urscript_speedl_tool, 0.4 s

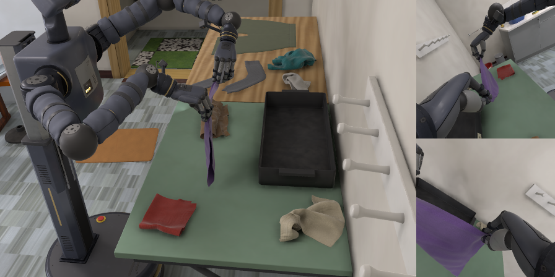R -51 716 1222, 33 94 6, 94 -32 -14, 0, tips 13 47 123, 22 52 126, 2 49 125, -13 47 122, -28 49 109. L -12 715 1469, -23 96 -19, 6 21 98, 0, tips 13 -46 123, 22 -51 126, 7 -55 127, -13 -47 122, -27 -49 110. Base. Camera 1019, -3 55 83, 100 6 0

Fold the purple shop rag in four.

speedl(in_tool([-0.005, 0.104, 0.036, -0.03, 0.00, -0.01]), a=5) # right
rq_move(254) # right
set_thumb([0.000, 0.000, 0.000]) # right
set_index([0.000, 0.000, 0.000]) # right
set_middle([0.000, 0.000, 0.000]) # right
set_ring([0.000, 0.000, 0.000]) # right
set_little([0.000, 0.000, 0.000]) # right
speedl(in_tool([-0.106, -0.008, -0.021, 0.00, -0.17, 0.00]), a=5) # left
rq_move(255) # left
set_thumb([0.000, 0.000, 0.000]) # left
set_index([0.000, 0.000, 0.000]) # left
set_middle([0.000, 0.000, 0.000]) # left
set_ring([0.000, 0.000, 0.000]) # left
set_little([0.000, 0.000, 0.000]) # left
set_base([0.000, 0.000, 0.000])
